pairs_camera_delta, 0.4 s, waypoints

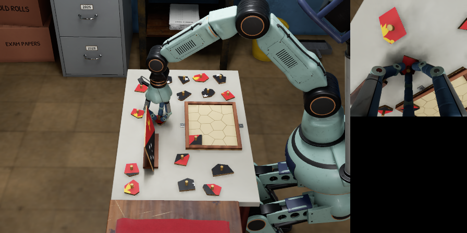R -59 -3 1760, -1 75 66, 95 -19 23, 17, tips 0 -17 146, 14 8 146, -14 8 146. Base. Camera 1178, 1 -75 -66

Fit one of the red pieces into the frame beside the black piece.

position x=+0 y=+0 z=+0 rotation rx=+0.0 ry=-0.1 rz=+0.1 grip=-9 thumb thumb_x=+0 thumb_y=+4 thumb_z=+0 index index_x=-4 index_y=-2 index_z=+0 middle middle_x=+4 middle_y=-2 middle_z=+0 | base forward=+0 left=+0 turn_left=+0.0
